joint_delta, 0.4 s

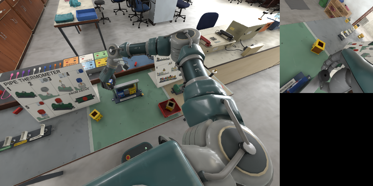R joints 91 31 -107 83 -51 59 106, 528 -8 169, 1 -1 -100, -33 94 -1, 21, tips 14 27 124, 24 63 125, 7 63 126, -10 43 56, -22 42 51. Torso joints 800. Base. Head -24 57. Camera 119 -31 658, 49 -22 -84, -41 -91 0

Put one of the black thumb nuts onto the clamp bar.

R580551387641385255871485t504517496i498491497m499491496r500500500l501499501 B500500500
